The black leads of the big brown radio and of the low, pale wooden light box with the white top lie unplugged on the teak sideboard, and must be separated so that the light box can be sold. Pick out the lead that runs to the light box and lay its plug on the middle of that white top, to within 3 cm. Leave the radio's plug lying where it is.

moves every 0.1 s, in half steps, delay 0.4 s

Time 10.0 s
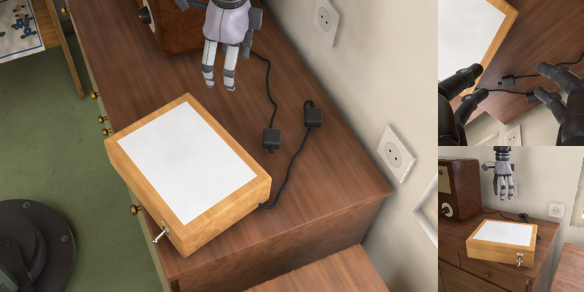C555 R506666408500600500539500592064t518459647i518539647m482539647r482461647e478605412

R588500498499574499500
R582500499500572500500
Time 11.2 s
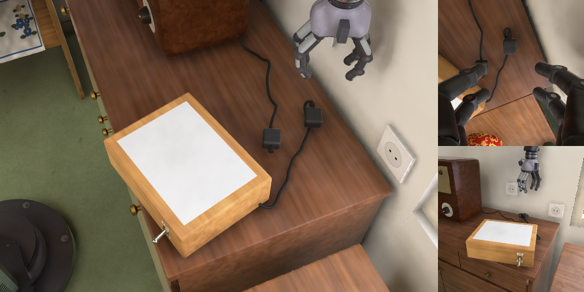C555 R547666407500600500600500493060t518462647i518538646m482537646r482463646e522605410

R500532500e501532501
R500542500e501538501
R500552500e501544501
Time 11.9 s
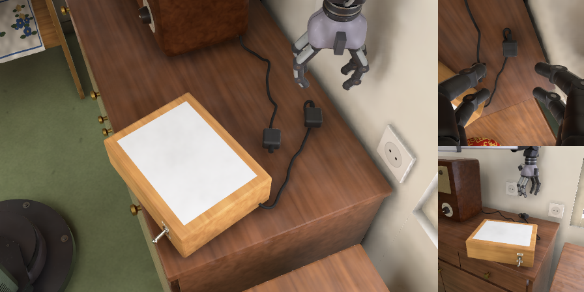C555 R547674407500600500600500494060t518462647i518538646m482537646r482463646e522611410

R500556500e501544501
R500558500e501544501
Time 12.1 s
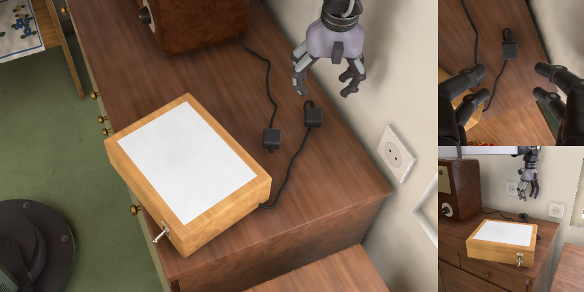C555 R547679407500600500600500494060t518462647i518538646m482537646r482463646e522616410

R500556500e501544501
R501558499e501544501
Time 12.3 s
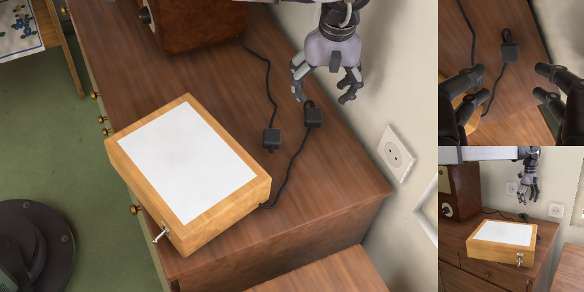C555 R547683407500600500600500494060t518462647i518538646m482537646r482463646e522621410

R501556499e501544501
R500556500e500544500
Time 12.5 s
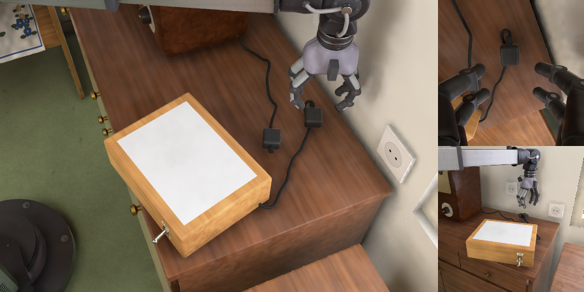C555 R547689407500600500600500494060t518462647i518538646m482537646r482463646e522626410

R500554500e499544501
R500548500e499544501
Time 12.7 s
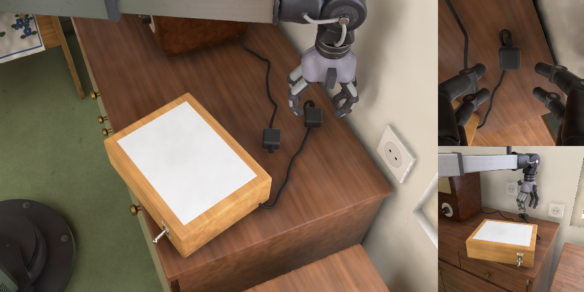C555 R547694407500600500600500494060t518462647i518538646m482537646r482463646e522631410

R500536500e500536503
R500518500e499518501
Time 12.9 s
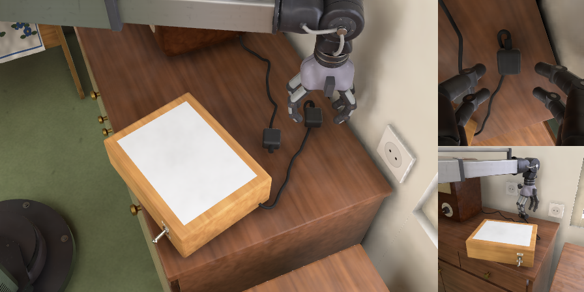C555 R547699407500600500600500494060t518462647i518538646m482537646r482463646e522636410

hold
hold
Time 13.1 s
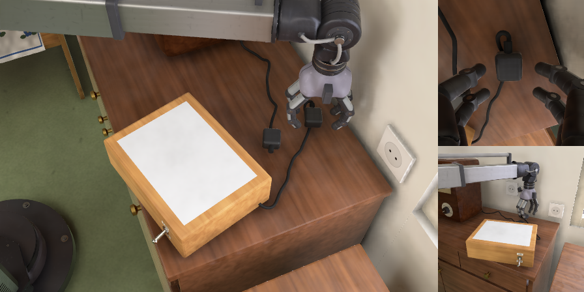C555 R547704407500600500600500494060t518462647i518538646m482537646r482463646e522641410

hold
hold
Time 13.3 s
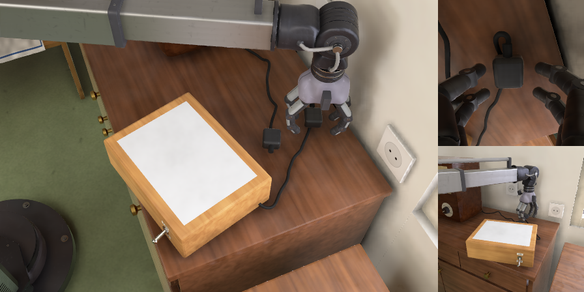C555 R547708407500600500600500494060t518462647i518538646m482537646r482463646e522646410

R499500499t500503500i500497500m500497500r500503500
R496500496t500509500i500491500m500491500r500509500
Rt500512500i500488500m500488500r500512500
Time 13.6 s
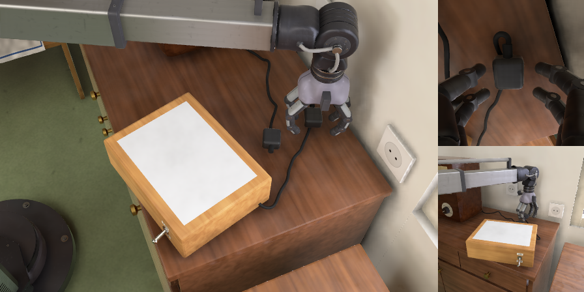C555 R547708407500600500600500494060t518462647i518538646m482537646r482463646e522646410

Rt500512500i500488500m500488500r500512500
Rt500504499i500495499m500495499r500505499
Rt500517494i500476492m500476492r500524492
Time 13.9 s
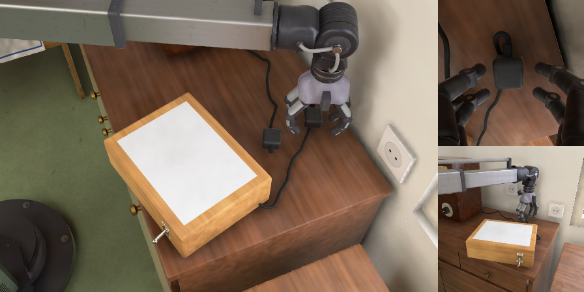C555 R547708407500600500600500494060t518462647i518537646m482537646r482463646e522646410

Rt500531486i500458478m500459478r500541478
Rt500540478i500449465m500452467r500548467
